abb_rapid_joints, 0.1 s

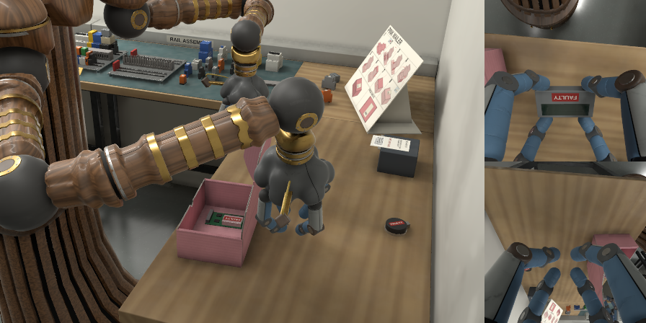R joints 59 85 -73 93 104 -96 -102, 698 -322 1116, -3 35 -94, -75 61 25, 30, tips 0 -25 179, 25 0 179, 0 25 179, -25 0 179. L joints 61 87 -90 142 88 -92 41, 442 211 996, 0 0 -100, -77 64 0, 72, tips 0 47 178, 46 1 178, -1 -45 178, -45 0 178. Torso joints 312. Base. Camera 849 -1170 1707, -25 84 -49, 95 30 2
T_ROB_R: MoveAbsJ [58.6,85.5,-73.2,93.1,104.0,-96.4,-102.3], vmax, fine, tool0;
T_ROB_R: g_MoveTo 30.2;
T_ROB_R: Set_thumb [0.0,-24.5,178.9];
T_ROB_R: Set_index [24.8,0.0,178.9];
T_ROB_R: Set_middle [0.0,25.3,179.1];
T_ROB_R: Set_ring [-24.9,0.2,178.6];
T_ROB_L: MoveAbsJ [61.2,87.2,-90.2,142.4,87.8,-92.1,41.2], vmax, fine, tool0;
T_ROB_L: g_MoveTo 72.1;
T_ROB_L: Set_thumb [0.0,46.9,178.1];
T_ROB_L: Set_index [46.2,0.9,178.0];
T_ROB_L: Set_middle [-0.7,-44.7,178.2];
T_ROB_L: Set_ring [-45.1,-0.4,178.3];
Set_torso [311.5];
Set_base [0.0,0.0,0.0];

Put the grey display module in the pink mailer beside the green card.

T_ROB_R: MoveAbsJ [58.6,85.6,-73.1,93.0,104.1,-96.5,-102.3], vmax, fine, tool0;
T_ROB_R: g_MoveTo 29.5;
T_ROB_R: Set_thumb [0.0,-24.4,178.7];
T_ROB_R: Set_index [24.9,0.0,178.5];
T_ROB_R: Set_middle [0.0,25.2,178.7];
T_ROB_R: Set_ring [-25.1,0.2,178.6];
T_ROB_L: MoveAbsJ [54.2,88.2,-87.8,143.7,90.6,-92.3,49.5], vmax, fine, tool0;
T_ROB_L: g_MoveTo 57.2;
T_ROB_L: Set_thumb [0.0,42.8,176.8];
T_ROB_L: Set_index [39.1,-1.6,176.0];
T_ROB_L: Set_middle [3.3,-38.7,176.2];
T_ROB_L: Set_ring [-38.1,2.9,176.3];
Set_torso [310.7];
Set_base [0.1,0.0,0.0];
